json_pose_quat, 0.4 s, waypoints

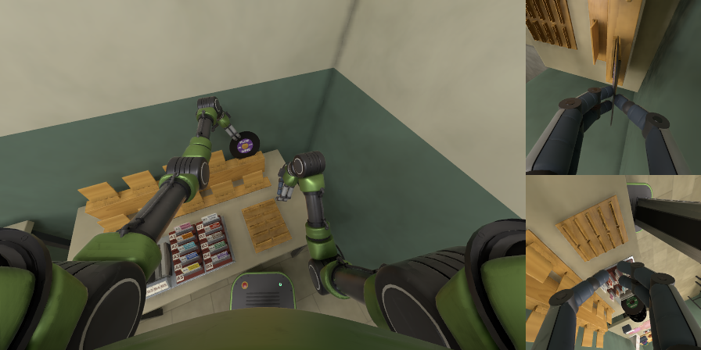R 441 -79 324, -25 28 -93, -97 -8 24, 12, tips 0 -15 145, 12 14 147, -12 14 147. L 803 127 311, -7 -48 -87, 91 33 -26, 0, tips 0 8 147, 12 -8 148, -12 -8 148. Base. Camera 107 -1 974, 56 -1 -83, -2 -100 0
{"right": {"position": [0.441, -0.079, 0.324], "rotation": [0.014, -0.710, 0.678, 0.192], "gripper": 0.012, "thumb": [0.000, -0.015, 0.145], "index": [0.012, 0.014, 0.147], "middle": [-0.012, 0.014, 0.147]}, "left": {"position": [0.803, 0.127, 0.311], "rotation": [0.104, 0.531, 0.809, -0.228], "gripper": 0.000, "thumb": [0.000, 0.008, 0.147], "index": [0.012, -0.008, 0.148], "middle": [-0.012, -0.008, 0.148]}, "base": [0.000, 0.000, 0.000]}

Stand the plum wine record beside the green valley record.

{"right": {"gripper": 0.011, "thumb": [0.000, -0.014, 0.145], "index": [0.012, 0.013, 0.147]}, "left": {"position": [0.804, 0.129, 0.322], "thumb": [0.000, -0.012, 0.135], "index": [0.012, 0.006, 0.140], "middle": [-0.012, 0.009, 0.139]}}
